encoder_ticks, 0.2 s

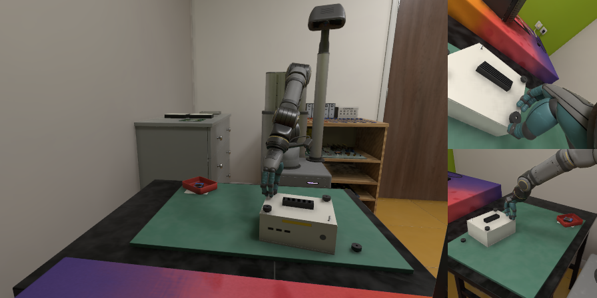R joints -23 19 -31 108 -7 21 26, 542 -57 759, -1 0 -100, 91 -40 -1, 32, tips 12 17 105, 20 61 105, 6 61 105. Torso joints 337. Base. Camera 1182 -65 1010, -96 -19 -21, -20 98 0
1783,2268,1695,3278,1973,2284,2344,32,12,17,105,20,61,105,6,61,105,337,0,0,2048

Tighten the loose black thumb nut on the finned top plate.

1766,2260,1684,3294,1962,2279,2358,14,12,25,105,20,55,105,5,55,105,337,0,0,2048
